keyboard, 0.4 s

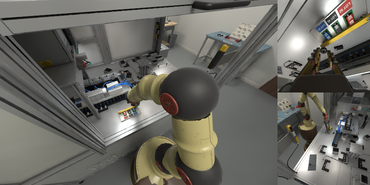R -22 705 490, 8 89 45, -98 0 18, 27. Base. Camera 799, 0 75 66, 100 0 0

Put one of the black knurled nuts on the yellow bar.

> f5 w2 x26
